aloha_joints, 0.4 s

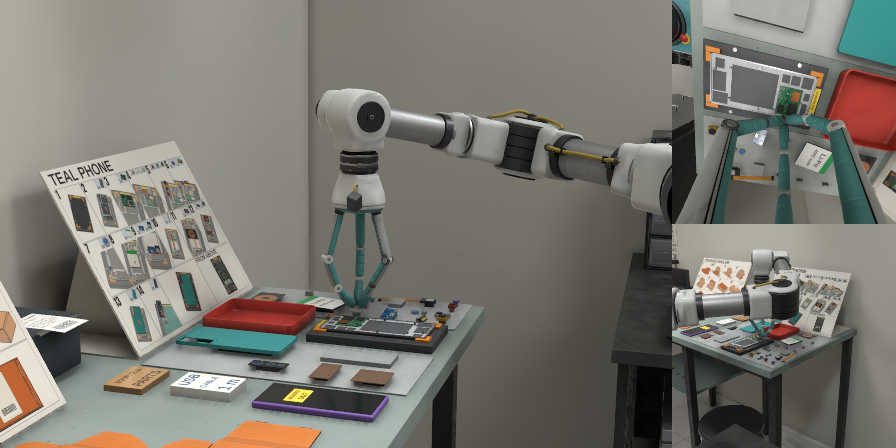R joints 105 45 -80 91 -89 102 -116, 603 -180 44, 0 0 -100, 95 -31 0, 4, tips 0 -7 200, 8 5 200, -8 5 200. Torso joints 185. Base. Camera 153 1343 476, 30 -93 -19, -95 -30 0
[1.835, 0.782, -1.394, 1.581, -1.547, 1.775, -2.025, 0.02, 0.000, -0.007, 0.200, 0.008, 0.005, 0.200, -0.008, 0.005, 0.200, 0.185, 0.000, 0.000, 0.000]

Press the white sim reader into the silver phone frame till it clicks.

[1.824, 0.763, -1.388, 1.602, -1.549, 1.772, -2.283, 0.00, 0.000, 0.003, 0.196, -0.004, -0.003, 0.195, 0.004, -0.002, 0.195, 0.185, 0.000, 0.000, 0.000]
